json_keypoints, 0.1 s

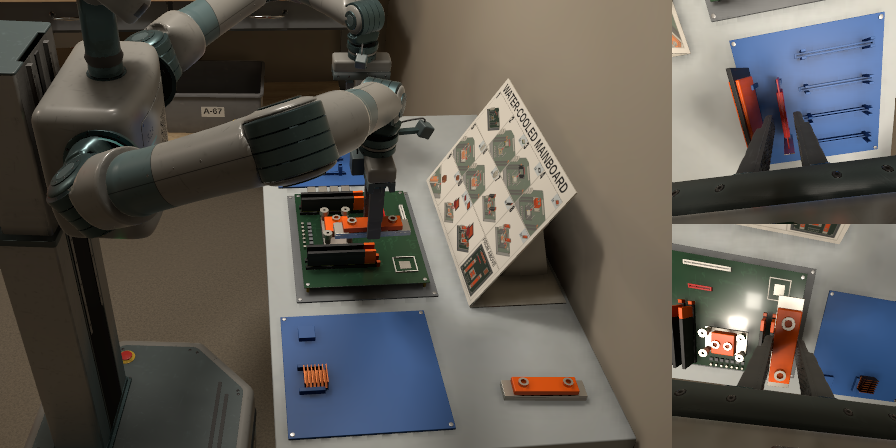R 536 -114 994, 1 0 -100, 12 -99 0, 34. L 521 349 944, 0 0 -100, -100 -9 0, 30. Base. Camera 444 -1229 1863, 2 79 -61, 100 0 4
{"right": {"points": [534.9, -114.0, 1113.6, 532.8, -87.6, 993.5, 539.2, -141.0, 993.7]}, "left": {"points": [521.2, 348.8, 1063.8, 495.9, 346.8, 943.9, 545.4, 351.2, 943.7]}, "base": [0.0, 0.0, 0.000]}

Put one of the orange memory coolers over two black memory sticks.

{"right": {"points": [487.5, -87.3, 1084.9, 485.0, -65.6, 964.9, 489.9, -109.2, 965.0]}, "left": {"points": [521.2, 349.4, 1064.2, 496.2, 347.4, 944.3, 545.7, 351.8, 944.2]}, "base": [0.0, 0.1, 0.000]}
